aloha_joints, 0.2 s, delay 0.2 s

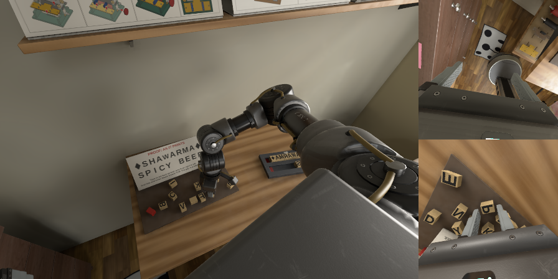R joints 70 39 -105 111 -69 -24 115, 402 -258 49, 0 0 -100, -70 72 0, 38. L joints -59 140 26 128 -42 -4 163, 399 345 204, 0 0 -100, 0 -100 0, 110. Torso joints 848. Base. Head -35 47. Camera 115 -46 743, 56 -39 -73, -57 -82 0
[-1.032, 2.452, 0.451, 2.236, -0.734, -0.077, 2.843, 1.00, 1.215, 0.677, -1.829, 1.929, -1.205, -0.424, 2.010, 0.34, 0.848, 0.000, 0.000, 0.000, -0.609, 0.823]

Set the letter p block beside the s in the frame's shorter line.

[-1.031, 2.452, 0.450, 2.236, -0.734, -0.078, 2.843, 1.00, 1.180, 0.669, -1.833, 1.883, -1.169, -0.443, 1.959, 0.34, 0.848, 0.000, 0.000, 0.000, -0.609, 0.823]
